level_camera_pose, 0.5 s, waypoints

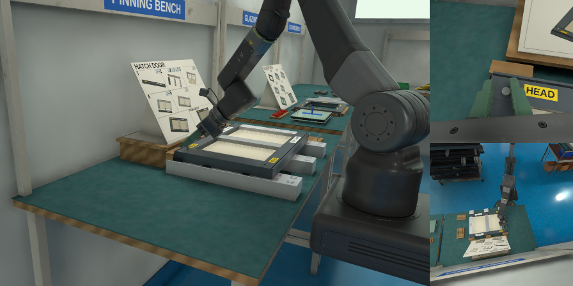R -75 311 1094, -72 68 15, 19 -2 98, 22. Base. Camera 1202, 1 28 96, 100 -4 0
R481578523428568515519498598022 B500500500

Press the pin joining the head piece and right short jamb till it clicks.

R481582521428568514519499598022
